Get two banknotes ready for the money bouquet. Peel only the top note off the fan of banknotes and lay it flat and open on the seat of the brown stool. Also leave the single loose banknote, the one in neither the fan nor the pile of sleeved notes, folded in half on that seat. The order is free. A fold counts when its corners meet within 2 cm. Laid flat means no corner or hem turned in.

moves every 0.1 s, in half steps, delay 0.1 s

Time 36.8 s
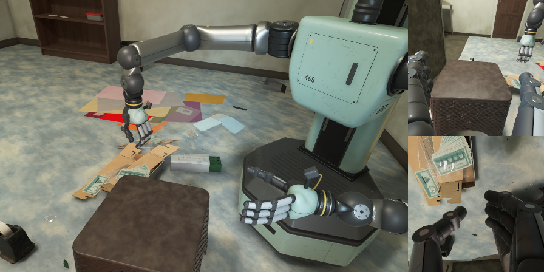C532 R441643454500600500593500462026t500477645i523521646m500521646r477521646e486557508 L533611360402501519519500598126t500576645i523426647m500426647r477426647e678602334

R500530500e500538500 L500530502e499538496
R500522500e500530500 L502524502e499532496
R502516500e500522500 L502518500e500522498
R502510502e500514500 L500512500e498514500
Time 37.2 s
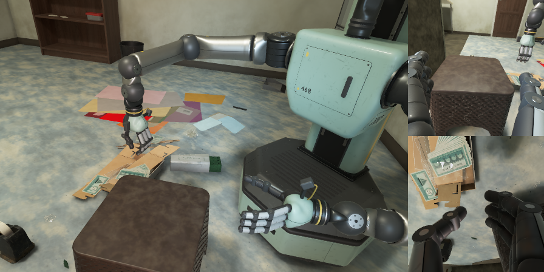C532 R441649454500600500593500462026t500477645i523521646m500521646r477521646e486563509 L533617361402501519519500598126t500576645i523426647m500426647r477426647e678608334

Le498506502
hold
hold
hold
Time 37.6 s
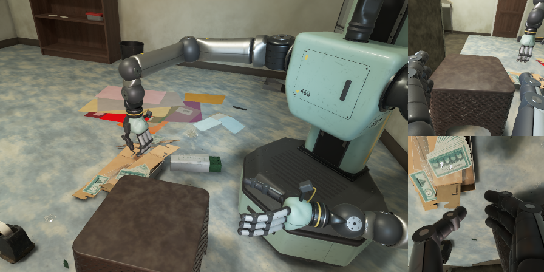C532 R441650454500600500593500462026t500477645i523521646m500521646r477521646e486564509 L532618361402501519519500598126t500576645i523426647m500426647r477426647e678609334

R500500500
hold
R502506500e500508498 L502504500e500506500
R502516500e500520500 L502516500e500518500
R500530500e500532500 L500532500e500534500
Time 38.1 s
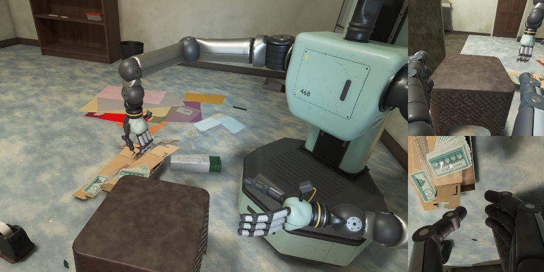C532 R441651454500600500593500462026t500477645i523521646m500521646r477521646e486565509 L533619360402501519519500598126t500576645i523426647m500426647r477426647e678610334

R500542500e500542498 L500544500e498542500
R500552500e500548498 L500552500e499546504
R500546500e500544498 L502546500e501544504
R500538500e500540500 L502540502e500542500
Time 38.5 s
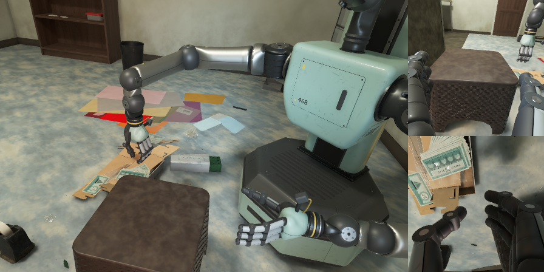C532 R441660454500600500593500462026t500477645i523521646m500521646r477521646e486573508 L532628360402501519519500598126t500576645i523426647m500426647r477426647e678618334

R500538500e500542500 L500540500e500542498
R500540500e500544500 L500540500e498542500
R502540500e500542498 L500540500e500540500
R502536500e500540500 L502538500e500540500
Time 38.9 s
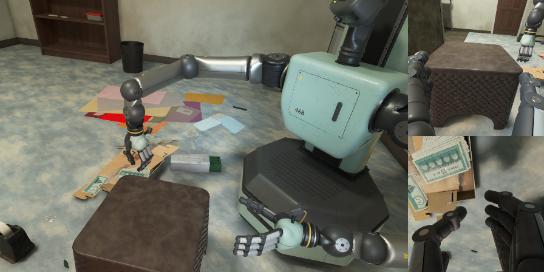C532 R441671454500600500593500462026t500477645i523521646m500521646r477521646e486585508 L533639361402501519519500598126t500576645i523426647m500426647r477426647e678630335

R500536500e500540500 L500538500e500542500
R500538500e500540498 L500538500e500540500
R500534500e500538498 L500534500e500538498
R500522500e500532500 L502522500e499534496
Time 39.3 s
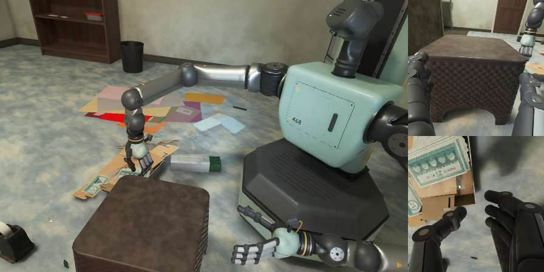C532 R441678454500600500593500462026t500477645i523521646m500521646r477521646e486591508 L532646361402501519519500598126t500576645i523426647m500426647r477426647e678636335

R500506500
hold
L500500500
hold
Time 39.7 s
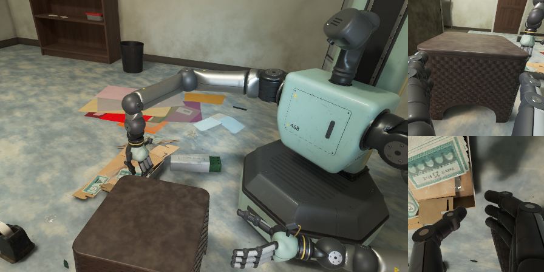C532 R441681454500600500593500462026t500477645i523521646m500521646r477521646e486595509 L533649360402500519519500598126t500576645i523426647m500426647r477426647e678640334

hold
R498530498e496504488
R495558497e498504484
R495560497e495504481
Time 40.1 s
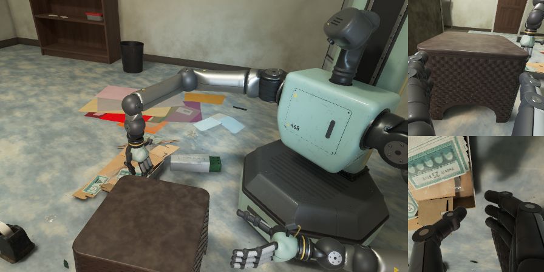C532 R441684454500600500593500462026t500477645i523521646m500521646r477521646e486595508 L533649360402500519519500598126t500576645i523426647m500426647r477426647e678640334

R493550497
R495540497
R500534498
R500532500
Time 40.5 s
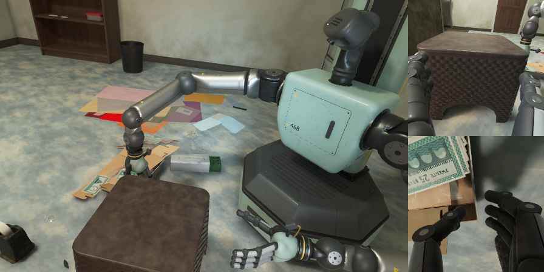C532 R440696453500600500593500462026t500477645i523521646m500521646r477521646e485598504 L533649360402501519519500598126t500576645i523426647m500426647r477426647e678641334

R500530502
R500516500
hold
hold
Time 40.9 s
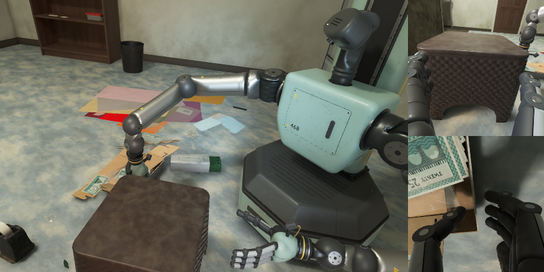C532 R440702453500600500593500462026t500477645i523521646m500521646r477521646e485600502 L533649360402501519519500598126t500576645i523426647m500426647r477426647e678641334

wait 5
Rt500503500i500497500m500497500r500497500
Rt500504500i500496500m500496500r500496500
Rt500504500i500496500m500496500r500496500
Rt500504500i500496500m500496500r500496500
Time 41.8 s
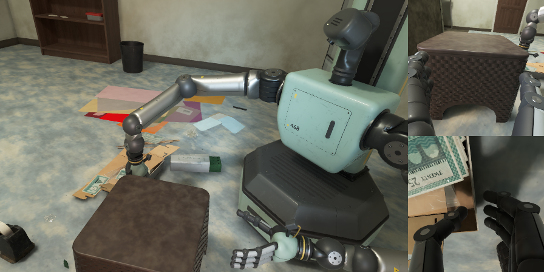C532 R440702453500600500593500462021t500479645i523518646m500518646r477518646e485600502 L533649360402501519519500598126t500576645i523426647m500426647r477426647e678641334

Rt500504500i500496500m500496500r500496500
Rt500504500i500496500m500496500r500496500
Rt500504500i500496500m500496500r500496500
Rt500504500i500496500m500496500r500496500
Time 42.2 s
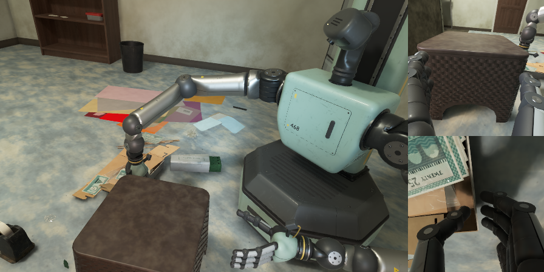C532 R440702453500600500593500462012t500484645i523513646m500513646r477513646e485600502 L533649360402501519519500598126t500576645i523426647m500426647r477426647e678641334

Rt500504500i500496500m500496500r500496500
Rt500504500i500496500m500496500r500496500
Rt500504500i500495500m500495500r500495500
Rt500504500i500495500m500495500r500495500
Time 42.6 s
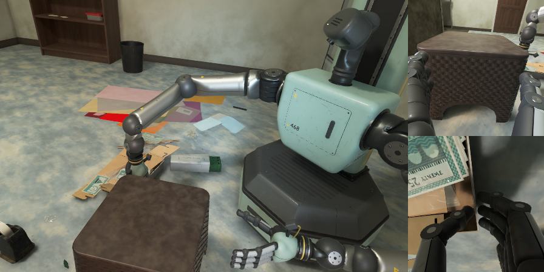C532 R440702453500600500593500462003t500488645i523509646m500509646r477509647e485600502 L533649360402501519519500598126t500576645i523426647m500426647r477426647e678641334

Rt500504500i500495500m500495500r500495500
Rt500499500i500499500m500499500r500499500
Rt500504498i500498499m500498499r500498499
Rt500509495i500496497m500496497r500496497
Rt500513494i500495497m500495497r500494497
Rt500512495
R500498500i500495498m500495498
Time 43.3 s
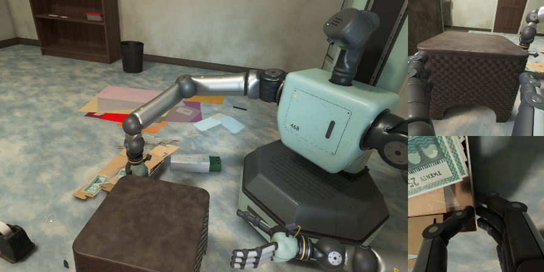C532 R440702453500600500593500462000t500491644i523506646m500506646r477506646e485600502 L533649360402501519519500598126t500576645i523426647m500426647r477426647e678641334

hold
R508498499500496500500m500494498
R524498498500488500500
R536498499500482500500
R540498498500480500500
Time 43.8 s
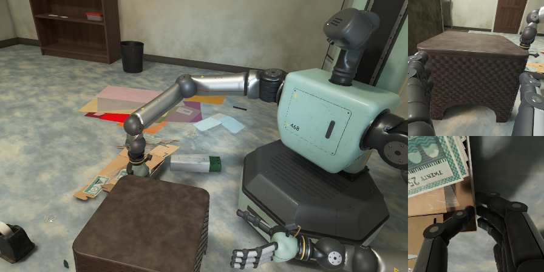C532 R442702453500600500594500466000t500491644i523506646m500506646r477506646e486600504 L533649360402501519519500598126t500576645i523426647m500426647r477426647e678641334

R538498500500482500500
R538498500500482500500
R539498502500482500500
R539498504500482500500
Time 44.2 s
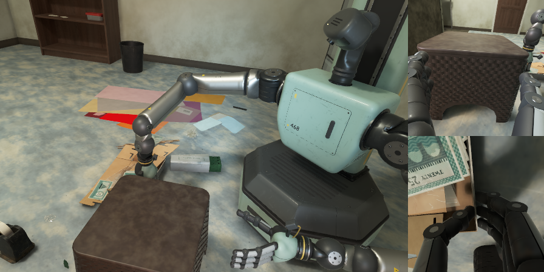C532 R451702453500600500598501480000t500491644i523506646m500506646r477506646e487600509 L533649360402501519519500598126t500576645i523426647m500426647r477426647e678641334

R539498506498482498500
R539498506498480498500
R540498508500480500500
R538498509500482500500
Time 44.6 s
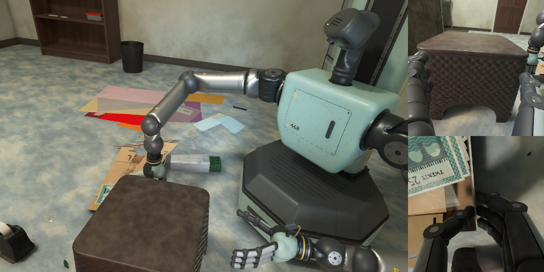C532 R459702454500600500600500494000t500491644i523506646m500506646r477506646e489599514 L533649360402501519519500598126t500576645i523426647m500426647r477426647e678641334

R534498509500482500500
R532498509500484500500
R528498510500488500500
R521498507500490500500
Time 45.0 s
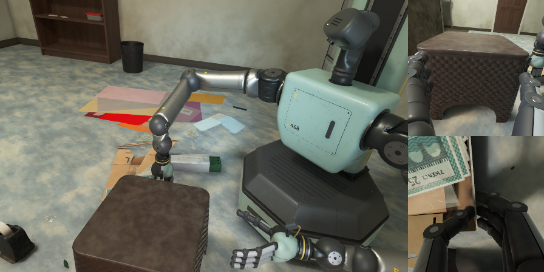C532 R467702456500600500600500507000t500491644i523506646m500506646r477506646e490599518 L533650360402501519519500598126t500576645i523426647m500426647r477426647e678641334

R513498504500492500500
hold
hold
hold
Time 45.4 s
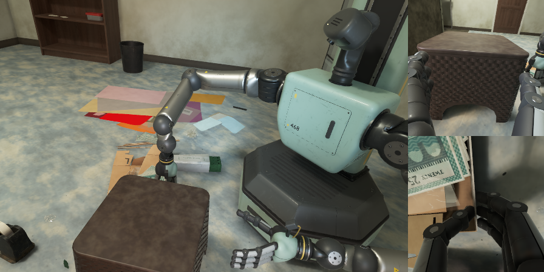C532 R470702457500600500599500513000t500491644i523506646m500506646r477506646e491599520 L533649360402501519519500598126t500576645i523426647m500426647r477426647e678641334

Rt500505498i500497499m500497499r500497499
Rt500499500i500499500m500499500r500499500
Ri500501500m500501500r500501500
hold
R500498500t500499500i500501500m500501500r500501500
Ri500502500m500502500r500502500
Rt500495500i500505500m500505500r500505500
Rt500491500i500509500m500510500r500510500
Rt500488500i500512500m500512500r500512500
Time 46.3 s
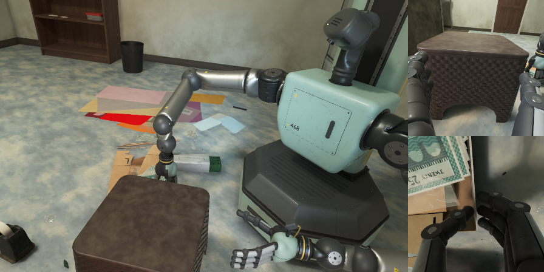C532 R470702457500600500599500513006t500487645i523511647m500510647r477510646e491599520 L533650360402501519519500598126t500576645i523426647m500426647r477426647e678641334

Rt500487500i500513500m500513500r500513500
Rt500487500i500513500m500512500r500513500
Rt500487500i500512500m500512500r500512500
Rt500487500i500512500m500512500r500512500
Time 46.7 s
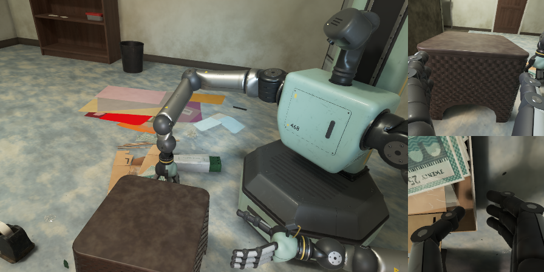C532 R470702457500600500599500513034t500473645i523525647m500525647r477525646e491599520 L533649360402501519519500598126t500576645i523426647m500426647r477426647e678641334

Rt500487500i500512500m500512500r500512500
Rt500487500i500512500m500512500r500512500
Rt500487500i500512500m500512500r500512500
Rt500488500i500512500m500512500r500512500
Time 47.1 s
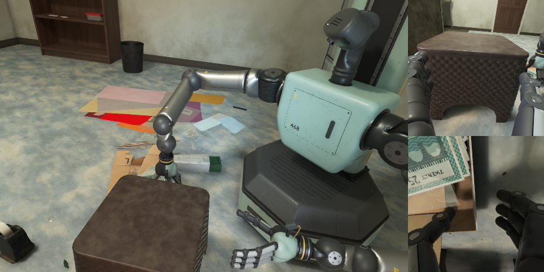C532 R470702457500600500599500513063t500459645i523539647m500539647r477539647e491599520 L533649360402501519519500598126t500576645i523426647m500426647r477426647e678641334

Rt500489500i500511500m500511500r500511500
Rt500493500
hold
hold
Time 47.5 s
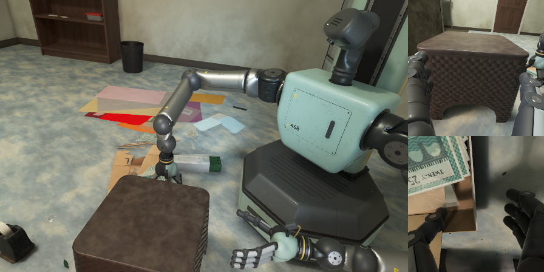C532 R470702457500600500599500513087t500447645i523552647m500551647r477551647e491599520 L533649360402501519519500598126t500576645i523426647m500426647r477426647e678641334

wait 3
R500484500
R500458500
R498440498e499470506
R498436498e499470504
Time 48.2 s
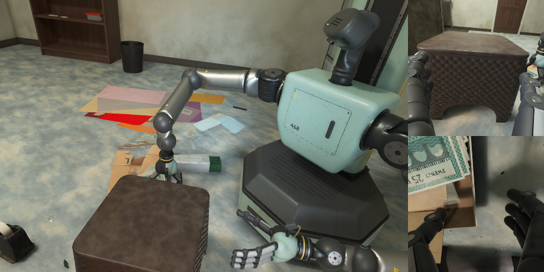C532 R470698457499600500599501513087t500447645i523552647m500551647r477551647e491597521 L533650360402501519519500598126t500576645i523426647m500426647r477426647e678641334

R492440497500504498500
R484456498500510498500
R477472495500520500500e492482487
R473482494500528500500e489478481
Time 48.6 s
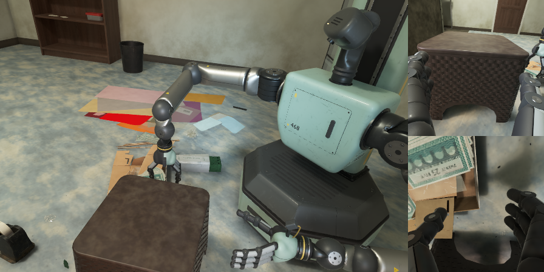C532 R467685457500600500600500507087t500447645i523552647m500551647r477551647e491591521 L533650360402501519519500598126t500576645i523426647m500426647r477426647e678640334

R469490495500534500500e489482481
R467496495500536500500e489490479
R463496493500536500500
R460496492500536502500
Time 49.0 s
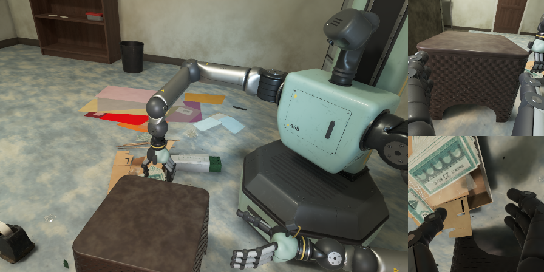C532 R460683455500600500598500482087t500447645i523552647m500551647r477551647e489588518 L533649360402501519519500598126t500576645i523426647m500426647r477426647e678640334

R460500492502536502500
R463500493500534500500
R463500493500534500500e490492473
R461500494500536500500e487490470
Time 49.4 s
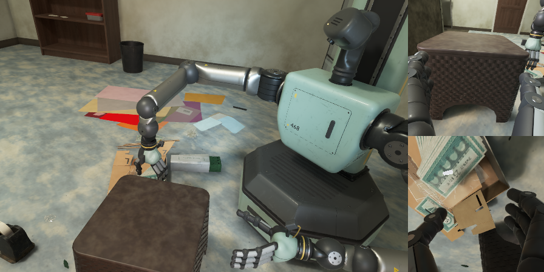C532 R452684454500600500590499456087t500447645i523552647m500551647r477551647e487588512 L533650360402501519519500598126t500576645i523426647m500426647r477426647e678641334

R460498492500536502500e494494473
R463500495500536502500e490498473
R461498494500534500500e489496467
R460498492500534500500e488494463
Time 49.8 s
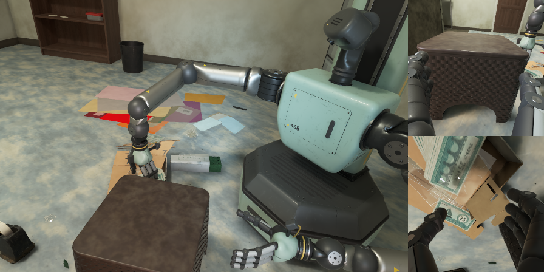C532 R443684452500600500574500433087t500447645i523552647m500551647r477551647e485587505 L533649360402501519519500598126t500576645i523426647m500426647r477426647e678640334

R461498494500534502500
R461498494500536502500
R463500493500536500500
R465500493500536500500
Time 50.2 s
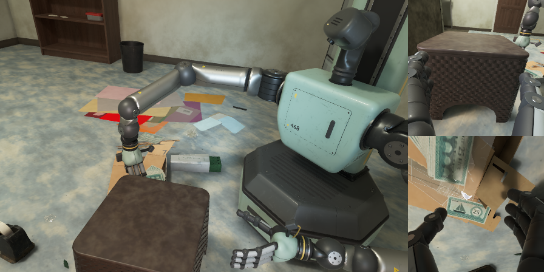C532 R435684451500600500557500418087t500447645i523552647m500551647r477551647e484587500 L533649360402501519519500598126t500576645i523426647m500426647r477426647e678641334

R467502495502534502500
R471504494502534502500
R467508493500526502500
R458518492500514500500
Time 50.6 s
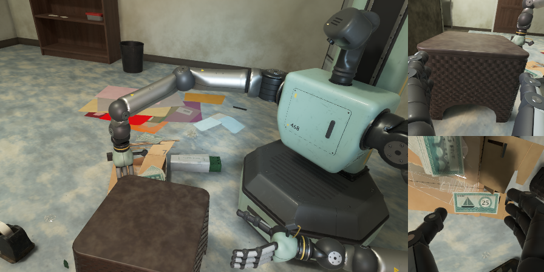C532 R428685449500600500533500405087t500447645i523552647m500551647r477551647e483589492 L533650360402501519519500598126t500576645i523426647m500426647r477426647e678640334

R456526490
R460532490
R473524492
R487508496
